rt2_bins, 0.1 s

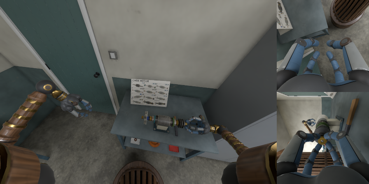R 470 -427 112, 18 98 1, -69 13 -71, 29, tips 0 -26 178, 23 -5 177, 5 22 177, -25 6 178. L 493 395 287, 0 -43 -91, -96 -25 12, 42, tips 0 31 179, 31 0 179, 0 -31 179, -31 0 179. Base. Head 0 46. Camera 115 0 896, 69 0 -72, 0 -100 0

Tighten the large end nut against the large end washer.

0 128 128 128 128 128 128 214 128 128 128 128 128 128 128 128 128 128 128 128 128 128 128 128 128 128 199 128 128 128 128 128 128 128 128 128 128 128 128 128 128 128 128 128
